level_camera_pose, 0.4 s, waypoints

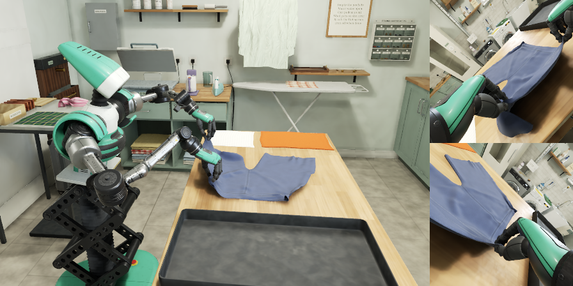R -8 649 1283, 7 100 -1, 100 -7 5, 0, tips 16 38 125, 22 50 126, 8 49 126, -12 47 121, -28 49 109. L -33 591 1579, 16 99 -5, -92 16 35, 0, tips 15 -37 125, 23 -51 126, 1 -51 127, -13 -47 122, -28 -49 109. Base. Camera 879, 0 37 93, 100 0 0
R498662571507600499600493505000t500500500i500500500m500500500r500500500l500500500 L492648645516599495408516535000t500500500i500500500m500500500r500500500l500500500 B500500500

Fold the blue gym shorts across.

R502659570512599500599488505000t503535482i496479490m497488493 L503639642521598493409522535000t504465483i496521490m504511494l500499500
